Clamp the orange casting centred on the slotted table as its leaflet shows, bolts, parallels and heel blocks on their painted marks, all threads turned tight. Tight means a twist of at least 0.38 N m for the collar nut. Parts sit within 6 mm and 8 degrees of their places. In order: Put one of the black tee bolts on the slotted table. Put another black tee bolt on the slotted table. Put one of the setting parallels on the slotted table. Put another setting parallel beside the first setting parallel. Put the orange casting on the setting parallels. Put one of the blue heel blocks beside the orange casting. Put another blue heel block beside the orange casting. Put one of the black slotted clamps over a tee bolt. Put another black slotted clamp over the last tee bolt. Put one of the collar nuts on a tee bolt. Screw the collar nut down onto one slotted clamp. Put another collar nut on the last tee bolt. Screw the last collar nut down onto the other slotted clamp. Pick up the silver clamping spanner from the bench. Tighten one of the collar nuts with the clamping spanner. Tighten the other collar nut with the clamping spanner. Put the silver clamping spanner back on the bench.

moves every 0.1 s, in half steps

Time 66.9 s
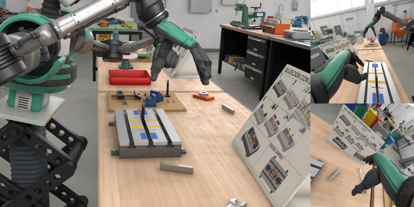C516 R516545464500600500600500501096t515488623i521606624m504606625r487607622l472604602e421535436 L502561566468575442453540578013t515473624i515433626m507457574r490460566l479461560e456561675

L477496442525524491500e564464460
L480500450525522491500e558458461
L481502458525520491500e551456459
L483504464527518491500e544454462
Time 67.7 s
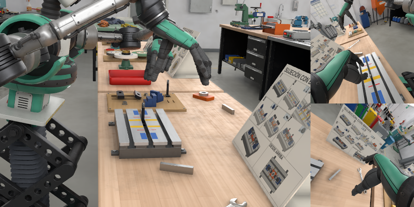C516 R516545464500600500600500501096t515488623i521606624m504606625r487607622l472604602e421535436 L495564552469593481480513597013t515473624i515433626m507457574r490460566l479461560e474544660

L495506491519506492500e515466478
L497504494515506494500e512470482
L498504496511504495500
L500502496509504495500
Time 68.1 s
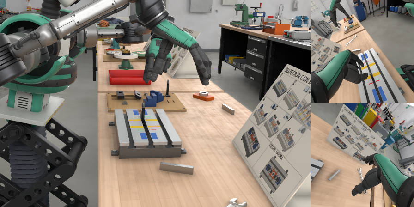C516 R516545464500600500600500501096t515488623i521606624m504606625r487607622l472604602e421535436 L494565551473596493484502599013t515473624i515433626m507457574r490460566l479461560e477538656

hold
hold
L498500500
hold
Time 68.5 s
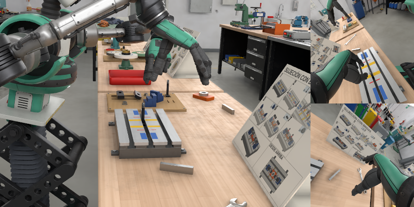C516 R516545464500600500600500501096t515488623i521606624m504606625r487607622l472604602e421535436 L494565551475597496485500599013t515473624i515433626m507457574r490460566l479461560e478537655

hold
L500506498
L498516496502500500500
L495534495
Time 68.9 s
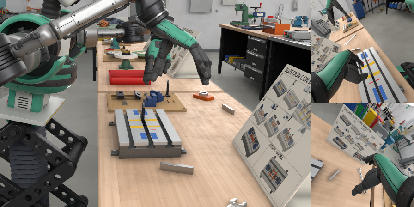C516 R516545464500600500600500501096t515488623i521606624m504606625r487607622l472604602e421535436 L494566550475597496485500599013t515473624i515433626m507457574r490460566l479461560e478538655

L493548493502502500500
L493560493e500520500
L495564493500504500500e500520500
L496564497500502500500
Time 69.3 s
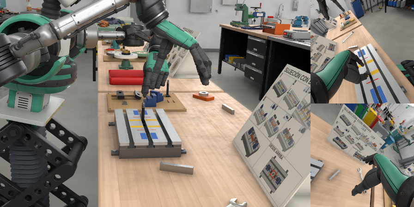C516 R516545464500600500600500501096t515488623i521606624m504606625r487607622l472604602e421535436 L493576549475597498486499599013t515473624i515433626m507457574r490460566l479461560e478542654

L498560498
L500556500
L500552502
L500544502
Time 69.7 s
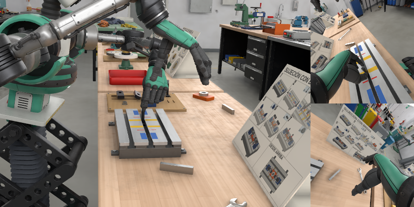C516 R516545464500600500600500501096t515488623i521606624m504606625r487607622l472604602e422535436 L493590549474597498487499599013t515473624i515433626m507457574r490460566l479461560e477547655

L500534500
L500524500
L500514500
L500506500
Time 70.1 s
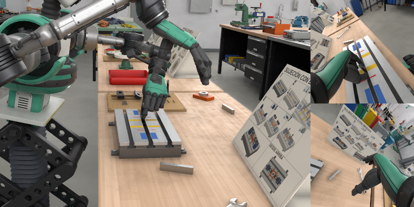C516 R516545464500600500600500501096t515488623i521606624m504606625r487607622l472604602e422535436 L493595549475597497487499599013t515473624i515433626m507457574r490460566l479461560e477550655

L500502500
hold
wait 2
Lt500495500i500506500
hold
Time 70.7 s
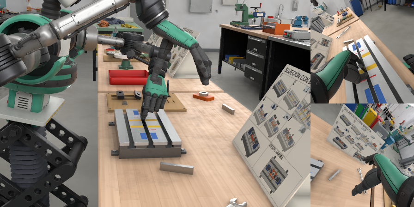C516 R516545464500600500600500501096t515488623i521606624m504606625r487607622l472604602e422535436 L493595549475597497487499599009t515471624i515436626m507457574r490460566l479461560e477550655

Lt500495500i500506500
Lt500495500i501506500
Lt500496500i501506500
Lt500496500i501506500
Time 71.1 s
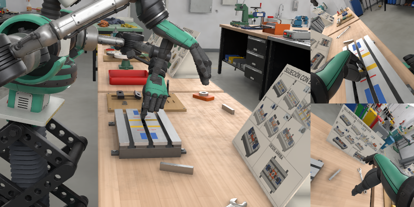C516 R516545464500600500600500501096t515488623i521606624m504606625r487607622l472604602e422535436 L493595549475597497487499599001t515466625i516442626m507456574r490460566l479461560e477550655

Li500505500
Lt501496499i501505498
Lt501491497i502509496m500500497r500500497l500500498
Lt501488496i502512495l501500497
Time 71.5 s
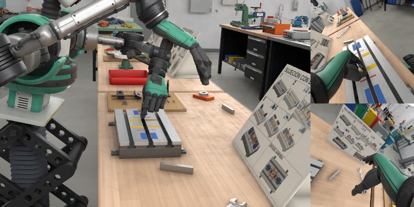C516 R516545464500600500600500501096t515488623i521606624m504606625r487607622l472604602e421535436 L493595549475597497487499599000t515465625i517444626m507456573r490460565l479461559e477550655

Lt501488496m500500497
Lt501488496m500500497r500500497l501499497
Lm500500497r500500497
Li502513495m500500497l500500498
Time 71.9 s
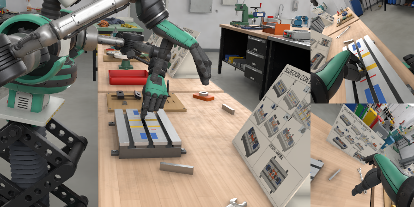C516 R516545464500600500600500501096t515488623i521606624m504606625r487607622l472604602e422535436 L493595549475597497487499599000t515464624i516444626m507456569r490460561l479460556e477550655

Lm500500497r500500497l500500498
hold
L500498498i502512496m500500497r500499497l500499498
L501498492
L502498486m500500497l500499498
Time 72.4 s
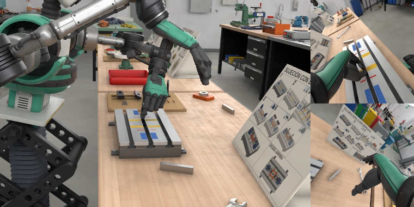C516 R516545464500600500600500501096t515488623i521606624m504606625r487607622l472604602e422535436 L493595548475597497487499599000t515464624i516444626m507456565r491459558l479459553e477550654

L502500480m500499498r499499498
L501500476e511492478
L503498471
L504498469
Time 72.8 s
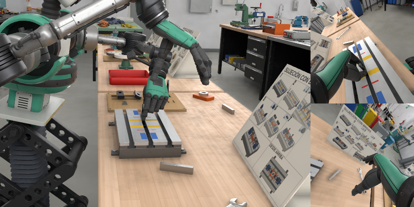C516 R516545464500600500600500501096t515488623i521606624m504606625r487607622l472604602e421535436 L493595544475597498487499599000t515464624i516444626m507455563r490458556l478459551e479549650

L504500467m500500499r500498499l500499499
L505500461
L507500455
L506500449
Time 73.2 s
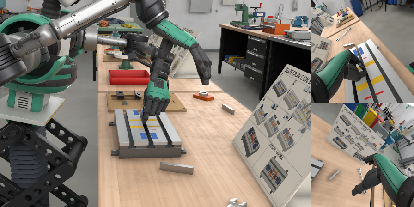C516 R516545464500600500600500501096t515488623i521606624m504606625r487607622l472604602e421535436 L494595536474597498487499599000t515464624i516444626m507455563r490457555l478458551e482549643

L506500449
L505500455
L506500465
L503500475
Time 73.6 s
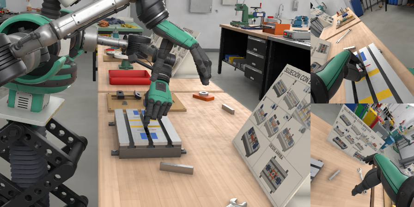C516 R516545464500600500600500501096t515488623i521606624m504606625r487607622l472604602e421535436 L495595527474597498487499599000t515464624i516444626m507455563r490457555l478458551e484550634

L502500486
L499500492
L500500498
hold
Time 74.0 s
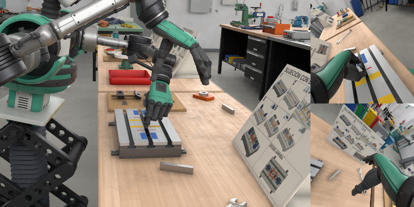C516 R516545464500600500600500501096t515488623i521606624m504606625r487607622l472604602e421535436 L496595525475597498487499599000t515464624i516444626m507455563r490457555l478458551e485550632

hold
hold
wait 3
Lt501494498i501506498
Lt501500500i500501500
